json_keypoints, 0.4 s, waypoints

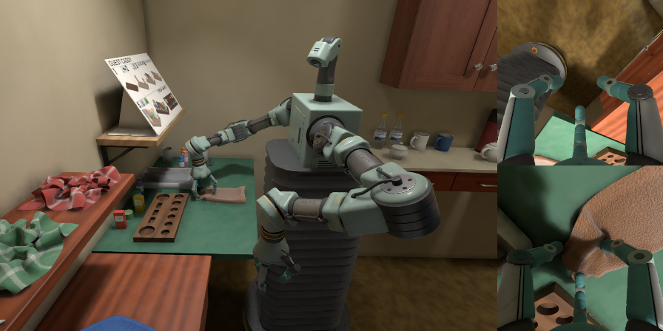R 474 -196 820, -13 1 -99, -45 89 7, 65, tips 0 -38 147, 37 21 147, -35 20 146. L 244 416 905, 0 0 -100, 50 87 0, 60, tips 0 38 146, 33 -19 146, -33 -19 146. Base. Camera 357 965 1511, -7 -90 -43, -100 7 4
{"right": {"points": [489.9, -197.4, 938.9, 493.3, -233.7, 816.9, 455.5, -157.9, 822.9], "thumb": [0.0, -38.4, 146.7], "index": [36.7, 21.2, 146.6], "middle": [-35.3, 20.0, 145.6]}, "left": {"points": [244.5, 416.4, 1024.6, 264.3, 450.9, 904.5, 224.5, 381.6, 904.6], "thumb": [0.0, 37.8, 146.5], "index": [32.8, -18.8, 146.5], "middle": [-33.1, -19.1, 146.5]}, "base": [0.0, 0.0, 0.000]}

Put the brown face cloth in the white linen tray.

{"right": {"points": [490.0, -196.8, 940.7, 489.1, -224.4, 819.3, 459.8, -165.7, 824.0], "thumb": [0.0, -30.5, 144.7], "index": [27.0, 15.4, 144.4], "middle": [-26.6, 15.1, 144.8]}, "left": {"points": [245.0, 417.1, 1024.1, 264.8, 451.5, 904.1, 225.1, 382.3, 904.2], "thumb": [0.0, 37.9, 146.4], "index": [32.8, -18.9, 146.4], "middle": [-33.2, -19.2, 146.4]}}
